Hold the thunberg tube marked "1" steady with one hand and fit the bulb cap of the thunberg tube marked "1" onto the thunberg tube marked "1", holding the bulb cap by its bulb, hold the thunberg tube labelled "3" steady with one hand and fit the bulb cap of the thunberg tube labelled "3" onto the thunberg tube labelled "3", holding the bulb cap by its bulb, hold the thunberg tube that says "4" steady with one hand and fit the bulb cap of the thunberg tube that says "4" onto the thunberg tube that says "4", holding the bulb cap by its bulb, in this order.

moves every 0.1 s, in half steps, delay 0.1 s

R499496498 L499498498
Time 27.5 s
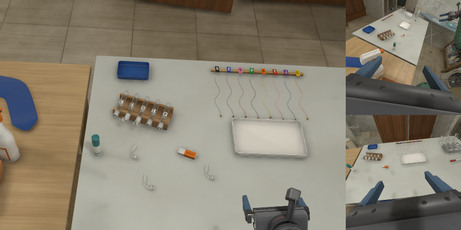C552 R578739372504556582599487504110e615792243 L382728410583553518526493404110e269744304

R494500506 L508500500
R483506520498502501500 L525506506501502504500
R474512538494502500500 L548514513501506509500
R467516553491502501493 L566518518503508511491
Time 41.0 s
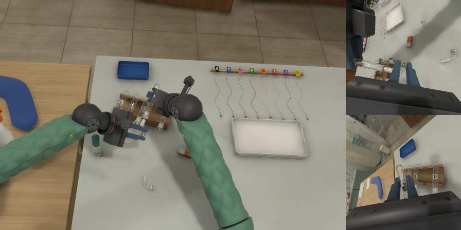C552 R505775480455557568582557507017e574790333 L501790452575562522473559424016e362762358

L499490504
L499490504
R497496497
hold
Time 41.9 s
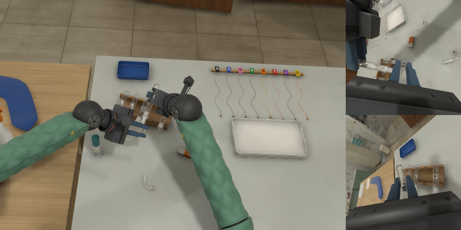C552 R505775480455557569582557507017e574790333 L501789453575562522473559424016e364761358

R499496498500500500500 L502488507502504499500
L502488507503504497500
L502488507503506497500
L501490504503506497500
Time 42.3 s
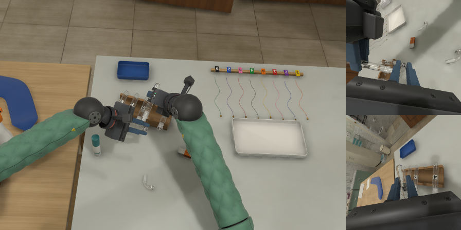C552 R505775480455557569582557507017e574790333 L502788455577561520471561426016e366761358

L501488504504506495500
L500488506504506495500
L500486506
R494500492 L502486507502504494500
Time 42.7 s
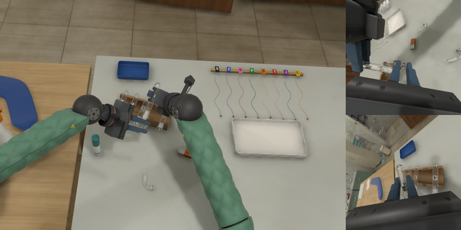C552 R505775481455556570582557507017e574790333 L502787456579559517470561427016e367762358

L501486509502504494500
hold
hold
L499492502502500499500
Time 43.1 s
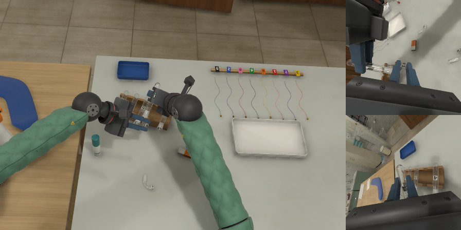C552 R505775481455556570582557507017e574790333 L502786457581557515470562428016e368763358

hold
hold
L497494497500500500500
L496498493
L495498490498498499500
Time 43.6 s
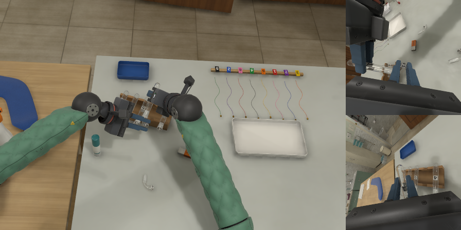C552 R505775480455556569582557507017e574791333 L502786457581557515470562427016e368764358

L497498491
L496498493
hold
hold
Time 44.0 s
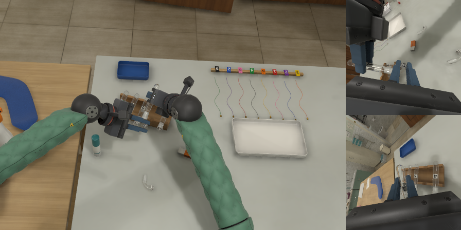C552 R504776480455557568582557507017e574790333 L502786456581557516471562427016e367764358

L499496498
L498494499500500500512
L498494499
hold
hold
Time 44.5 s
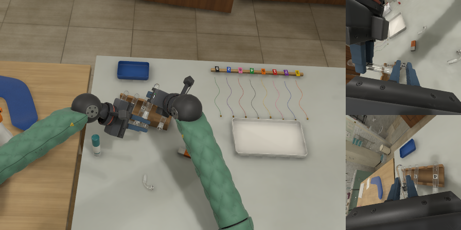C552 R505775480455557569582557507017e574790333 L502786456581557515471562427028e368764358

L495494496
L487488496
R498498499 L475480492
R498506512493502496500 L469470484
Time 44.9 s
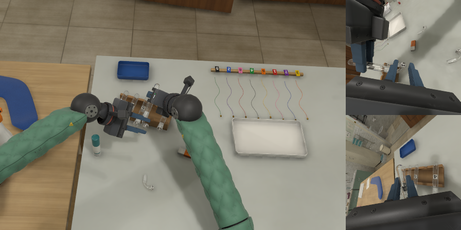C552 R505776480455557569582557507017e574790333 L500784456581557516471561427028e365763358

R501516523486502490500 L477466474498498501500
R501520525477504485500 L502478471493496502500
R504522522472504481500 L532494472491496503500
R505522518469506480500 L541502475491498503500
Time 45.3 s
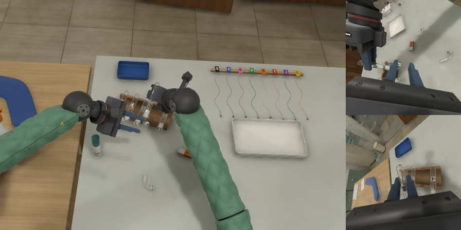C552 R505780485461568562586550499017e570784341 L499780451580558515472559424028e362761358

R507522512467506479500e448458559 L531500482493498502500
R504522507467506479500e445462556 L511498491496498501500
R502520507469504478500 L502496494
R503522505469504478500
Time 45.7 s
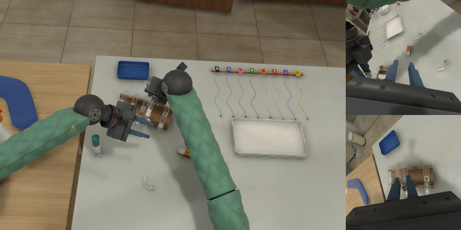C552 R507787489476588542593533484017e561776352 L504781449579560514472555421028e364760359

R504522501469506480500
R504524499469506480500
R504526499469506478500
R505530497469506478500
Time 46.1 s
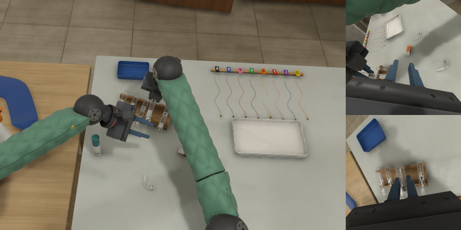C552 R508792490489597523596516475017e552767361 L504781449579560514472555421028e365760359

R503534497470504480500
R501542496481502488500
R501546496492502493500
R501542496
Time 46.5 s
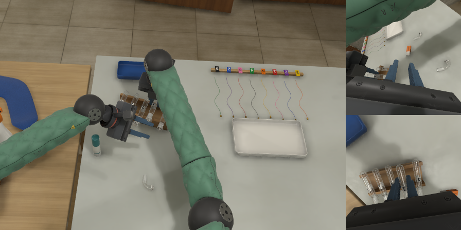C552 R509801490501600505596500471017e544764365 L504781449579560514472555421028e365760359

R499526498500500500510 L501494496
R499512498
L497496497
hold
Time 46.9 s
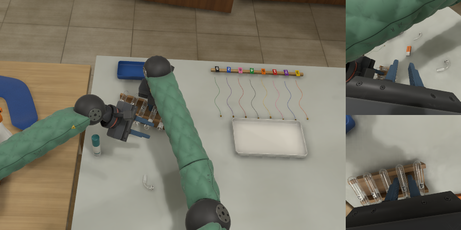C552 R509807490502600505596500471027e543765365 L505781449579560514472555421028e364760359

hold
hold
R499496498
hold
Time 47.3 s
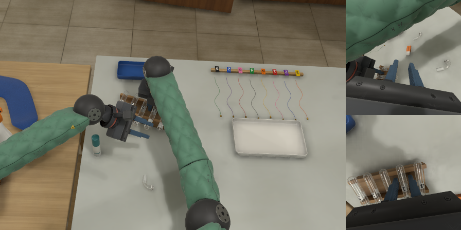C552 R509807490502600505596500471027e543765365 L504781449579560514472555421028e364760359

hold
L499496498
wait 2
R499474496 L499494496
R497452495
R499428498
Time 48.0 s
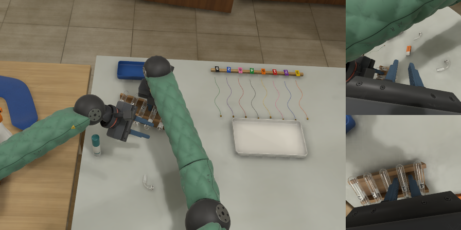C552 R509804489502600505596500471027e544764365 L505781449579560514472555421028e365760359

R499414498e475462520 L501496496
R501400502e470452524 L516500490498498501500
R503396505e466444527 L532504483493496504500
R508388509 L550508473486494504500
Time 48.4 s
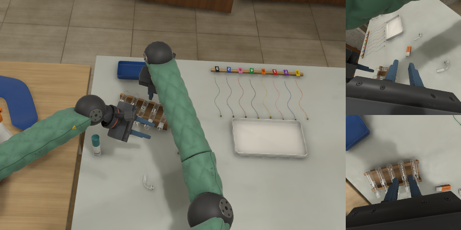C552 R509783490502600505596500471027e544755368 L508782447578561513472552419028e367759359

R508392509502500501500 L564510467481492507500
R506404508 L577512461476490509500
R505418506 L582514458474486511503
R503438505 L580514458472486510500
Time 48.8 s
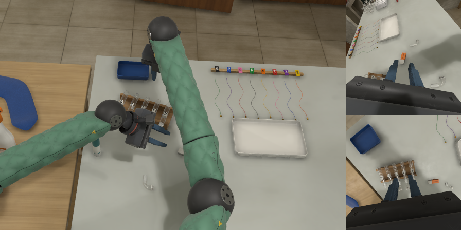C552 R511763493501600506596500471027e542744371 L524786440573568508476536410028e381756361

R499452504 L582516458470486510500
R498474499 L582520458469486511500
L582524458471486512500
L574526462476488509500
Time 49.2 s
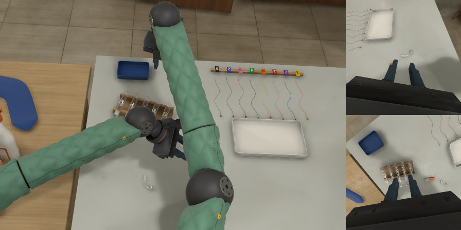C552 R512757494501600506596500471027e541739372 L540790432568574500483515403031e400752360

L561532471481492507500
L542536479486494504500
L522532488491494503500
L506518494
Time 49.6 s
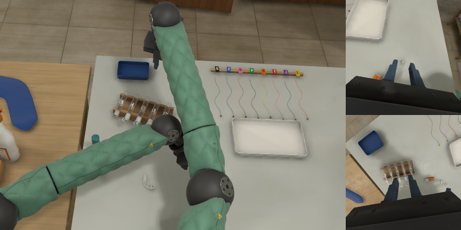C552 R512758494501600506596500471027e541739372 L552798427564576494488501401031e413754357

hold
L497494497500500500500
L499494498
hold
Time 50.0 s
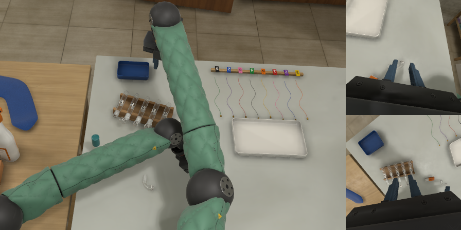C552 R512758494501600506596500471027e541739372 L553800427564577493489500401031e414754357

L501498498
L506512495
L512530495
L516540495
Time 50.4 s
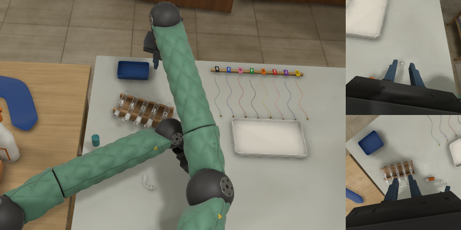C552 R512758494501600506596500471027e541739372 L554803427564577493489500401031e416756356

L517540493502502499500
L512534495
L507520496
L504508495
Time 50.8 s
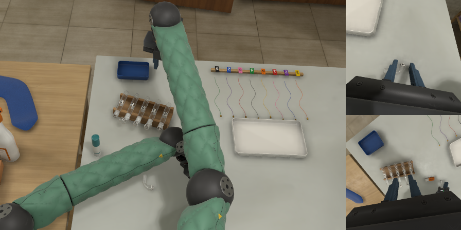C552 R512758494501600506596500471027e541739372 L558811427564576493488500401031e421759353

hold
L497496497
L496496499500500500469
hold
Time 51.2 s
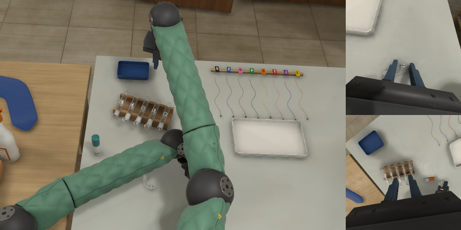C552 R512758494501600506596500471027e541739372 L558812426564576493488501401031e422759353

hold
hold
L497494495
hold
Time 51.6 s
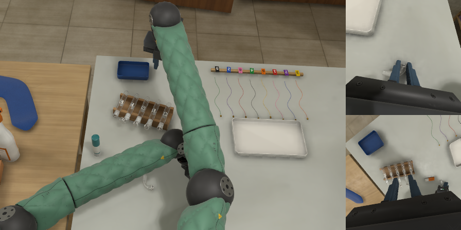C552 R512758494501600506596500471027e541739372 L558813426564576493488500401016e422759353

L497494497
hold
hold
L497476497
L490454497502500499500
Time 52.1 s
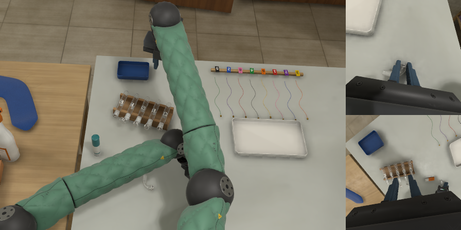C552 R512758494501600506596500471027e541739372 L558810426564576493488501401016e421759353

L471442491507506496500
R495496496 L449440482513510491500
R486506498 L425446477517514486500
R475518499 L412456473520518483500
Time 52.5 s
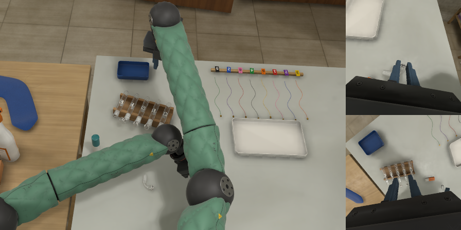C552 R511758494501600506596500471027e540740372 L548800423568573496483510402016e403758358

R468532501 L407466469523522480500e390550498
R462540501 L407470469523522480500e395556489
R456548501 L409474468523522480500
R449552501501498498500 L409474468525522480500
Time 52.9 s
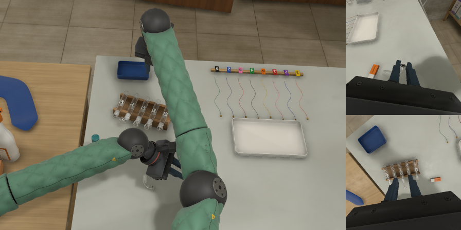C552 R502769495502600506596500471027e536744373 L527793417578562496470533410016e376767357

R443556501 L409474468525522480500
R441558503500500500500e429518512 L405472469523522480500
R443558503 L403474468522520482500
R443556503 L404474466522520484500
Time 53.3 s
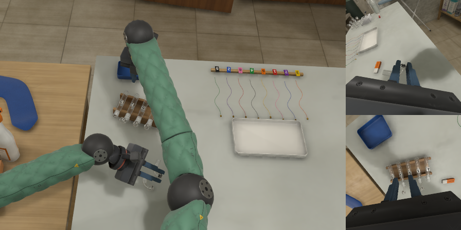C552 R491781496502600505596500472027e528750374 L509789411584553495464550421016e354775351

R451550502 L415478470517516486500
R460540500 L429480474512512489500
R469532499 L445484481509508492500
R475524499 L459488485
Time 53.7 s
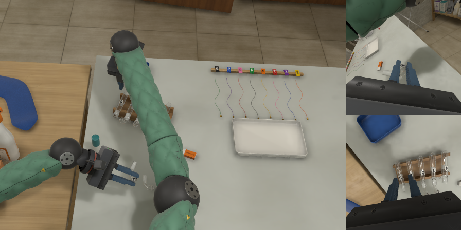C552 R481791497502600505596500472027e522753374 L492784406588547492462561431016e339781344

R484512497 L478494491
L493496496500502500500
R497496497
hold
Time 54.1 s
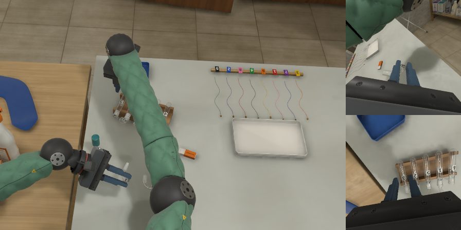C552 R480793497502600505596500472027e520753374 L490784406588547491461561431016e337781343

R497498497 L497496497
R497516497
R497534497
R496548499
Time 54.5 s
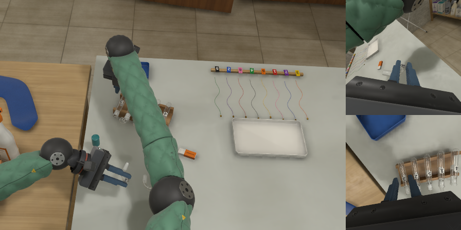C552 R480798498502600505596500472027e519755374 L490784405588547491461561431016e337781343

R498550499
R499540498
R499526496
R497510495
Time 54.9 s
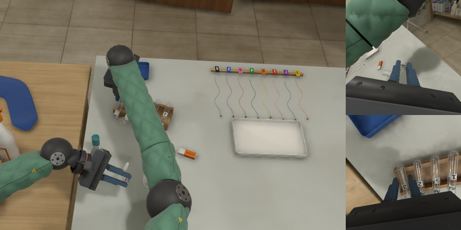C552 R480807498502600505596500472027e518758373 L490784406588547491461561431016e337781343

hold
hold
R499496496499500502473
hold
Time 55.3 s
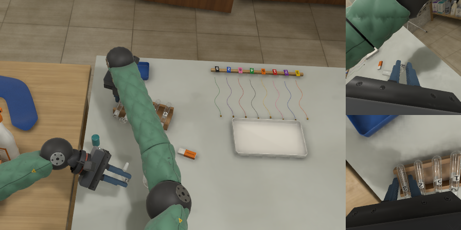C552 R480807498502600505596500472027e518758373 L490784405588547491461561431016e337781343

R499496498500500500500
hold
hold
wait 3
R500474494
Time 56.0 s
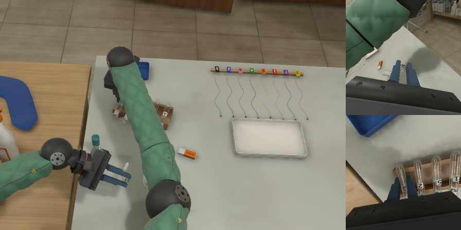C552 R480807498502600505596500472017e518758373 L490784405588547491461561431016e337781343

R502450492502500501500
R504428489507500504500e504490501
R505418478512498510500e527506494
R509422463520498517500
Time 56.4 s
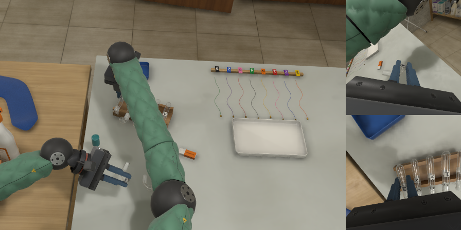C552 R480796497500600509596503472017e526759372 L490784405588547491461561431016e337781343

R518428449525496522500 L501496498
R523446440528496523500
R521454437530496526500
R517464438528496525500 L497498497
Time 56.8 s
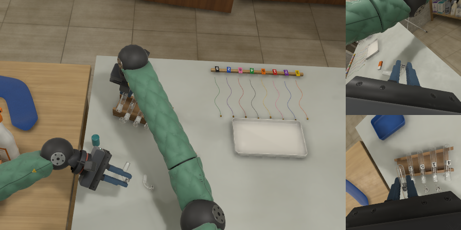C552 R484783486485595528595522477017e549771360 L490784405588547491461561431016e337781343

R519468437528496525500e568564435
R519470437530496526500
R519470439530496526500
R521470437530496524500
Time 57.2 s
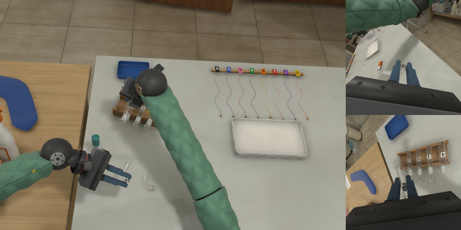C552 R489776473467582547589543487017e566784344 L490784405588547491461561431016e337781343

R522470436530494524500
R522468434530494526500
R521468431530496526500
R521468425530496524500
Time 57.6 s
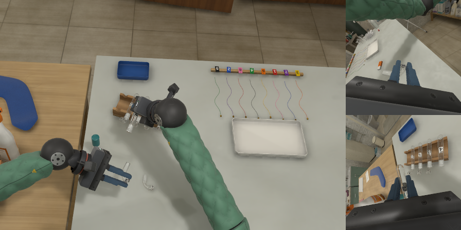C552 R494770459452562562580560501017e579794326 L490784405588547491461561431016e337781343

R521470417530496524500e539552405
R515480417525496520500
R506494420520498517500
R493506439512498510500
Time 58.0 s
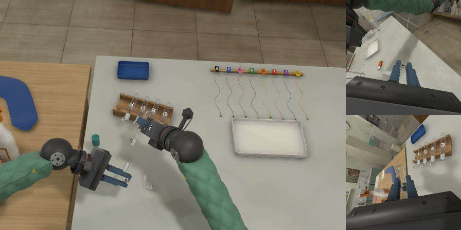C552 R498765440442539572569571517017e588803305 L490784405588547491461561431016e337781343

R486516462
R487512481
L498496499
hold
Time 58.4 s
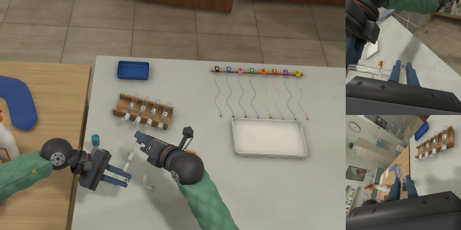C552 R496768435441537572567571519017e588806301 L490784405588547491461561431016e337781343

R499496496
R499496496
hold
L499496498
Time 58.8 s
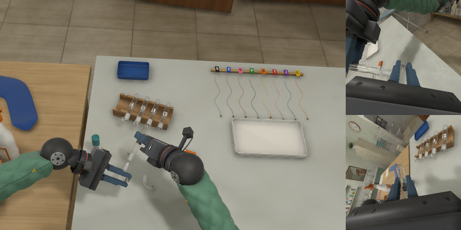C552 R497768435441537572567571519017e589806301 L490784405588547491461561431016e337781343

L500496500498500501500
L501494502
L501492504
L501492504
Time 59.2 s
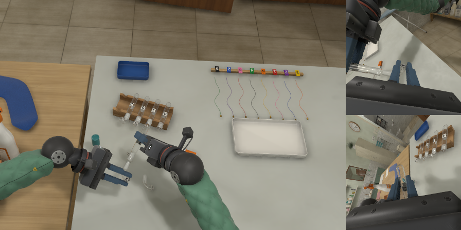C552 R497768435441537572567571519017e589806301 L491784407588547491460560430016e338780344

L501492504
L501492502
L501490502
L501492502
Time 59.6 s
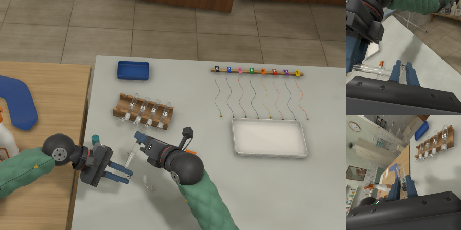C552 R497768435441537572567572519017e589806301 L491782408588547491460560430016e339780345

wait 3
L499496498
hold
L500494500
L501492502
L503490505500502500500
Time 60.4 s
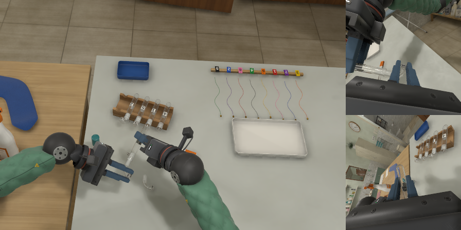C552 R497768435441537572567571519017e589806301 L492782408588547491460560430016e340779345

L502488507502504501500
L502488507502506499500
L501488504502506499500
L501490504501506496500
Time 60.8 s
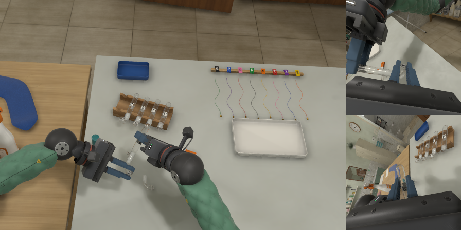C552 R497768435441537572567571519017e589806301 L492781410587547488458560432016e342778346

L500488506501506496500
L500488506501506496500
L502486507501506496500
L502488507501504496500
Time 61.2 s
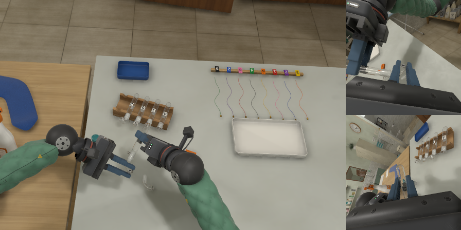C552 R497768435442536573568571519017e588806301 L493780411588545483456561434016e344779347

L502488507502504494500
L501490504
L499492504501500498500
hold
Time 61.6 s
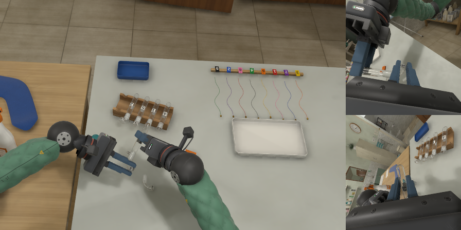C552 R497768435442536573567571519017e588806301 L493779412588543481456561434016e346780347

L498494501
hold
L496496499
L495500494501498498500
L494500492499496498500
L494500492
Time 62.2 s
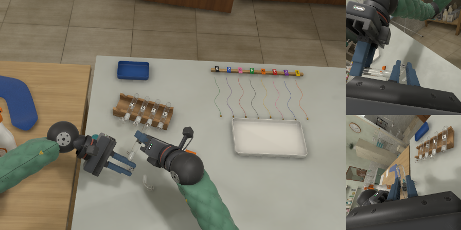C552 R496768435441537572567571519017e588806301 L493779411589543482457561434016e345781346

L495500494
hold
hold
L498498499
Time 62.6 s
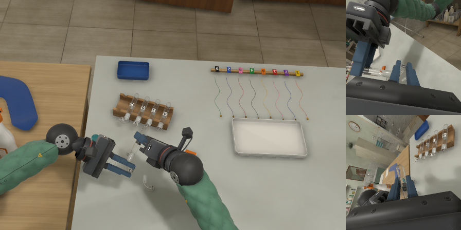C552 R496768435441537572567571519017e588806301 L493780411589542482458561433016e345781346

L498496501500500500512
L498494499
hold
hold
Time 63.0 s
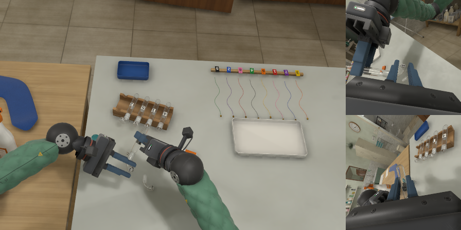C552 R497768435441537572567571519017e589806301 L493779411589542482457561433028e345781346

L496496499
L481490500
R498498501 L467482505499498502500
R490500518499500498500 L460482509496494505500
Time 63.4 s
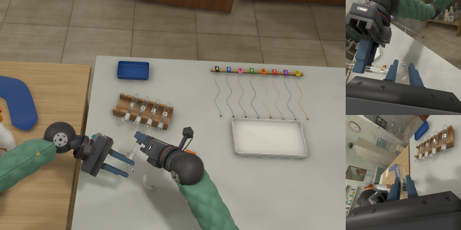C552 R497768435441537572567571519017e588806301 L489778412589543483458561433028e342780346

R484506537494502494500 L464490510493490508500
R480514557485502489500 L487508509488486513500
R478518571478502483500 L511518504487484515500
R477520576473504479500 L515512500493488510500
